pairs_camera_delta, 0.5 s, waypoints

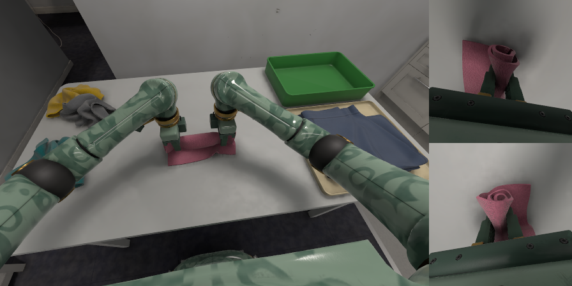R 29 -12 593, -2 61 79, 14 79 -60, 20. L -128 6 581, 4 59 80, -13 -79 59, 16. Base. Head -8 56. Camera 505, 0 -56 -83

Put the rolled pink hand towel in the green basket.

R: position x=+1 y=+0 z=-7 rotation rx=+8.9 ry=-0.5 rz=+0.9 grip=-9 | L: position x=-1 y=-3 z=-5 rotation rx=+8.7 ry=-1.1 rz=+0.7 grip=-6 | base forward=+0 left=+0 turn_left=+0.0
